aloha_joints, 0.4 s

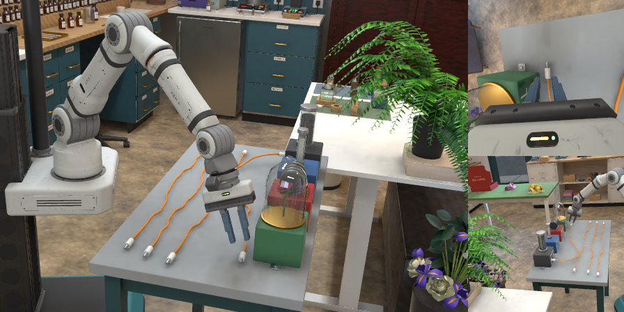R joints 51 36 92 1 29 55, 485 -517 53, 26 -30 -92, -91 24 -33, 24. Torso joints 362. Camera 290 -1605 687, 14 92 -37, 99 -13 6
[0.886, 0.627, 1.601, 0.024, 0.509, 0.966, 0.22, 0.362]

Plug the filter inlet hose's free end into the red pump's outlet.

[0.882, 0.693, 1.559, -0.018, 0.510, 1.028, 0.18, 0.362]
